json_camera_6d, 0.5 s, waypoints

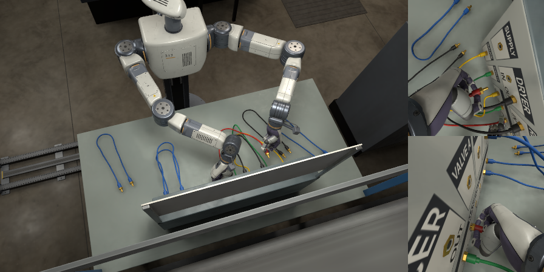R 98 223 1321, 39 74 54, -92 30 25, 2, tips 14 34 105, 18 58 109, 6 45 62, -10 43 55, -22 42 51. L 269 74 1288, -55 79 27, -60 -15 -79, 4, tips 18 -32 107, 18 -57 108, 6 -45 62, -10 -44 56, -22 -42 51. Base. Camera 1350, 2 -39 -92
{"right": {"position": [0.098, 0.223, 1.321], "rotation": [-0.024, 0.600, -0.800, -0.919, 0.303, 0.254], "gripper": 0.002, "thumb": [0.014, 0.034, 0.105], "index": [0.018, 0.058, 0.109], "middle": [0.006, 0.045, 0.062], "ring": [-0.010, 0.043, 0.055], "little": [-0.022, 0.042, 0.051]}, "left": {"position": [0.269, 0.074, 1.288], "rotation": [0.583, 0.593, -0.556, -0.600, -0.147, -0.786], "gripper": 0.004, "thumb": [0.018, -0.032, 0.107], "index": [0.018, -0.057, 0.108], "middle": [0.006, -0.045, 0.062], "ring": [-0.010, -0.044, 0.056], "little": [-0.022, -0.042, 0.051]}, "base": [0.000, 0.000, 0.000]}

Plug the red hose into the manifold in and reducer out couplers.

{"right": {"position": [0.098, 0.225, 1.319], "rotation": [-0.021, 0.590, -0.807, -0.917, 0.310, 0.250], "gripper": 0.000, "thumb": [0.020, 0.053, 0.094], "index": [0.024, 0.031, 0.091], "middle": [0.006, 0.045, 0.062], "ring": [-0.010, 0.043, 0.055], "little": [-0.021, 0.041, 0.051]}, "left": {"position": [0.271, 0.078, 1.289], "rotation": [0.583, 0.595, -0.553, -0.599, -0.145, -0.788], "gripper": 0.000, "thumb": [0.018, -0.039, 0.103], "index": [0.022, -0.044, 0.100], "middle": [0.006, -0.045, 0.062], "ring": [-0.010, -0.044, 0.056], "little": [-0.022, -0.042, 0.051]}, "base": [0.000, 0.000, 0.000]}
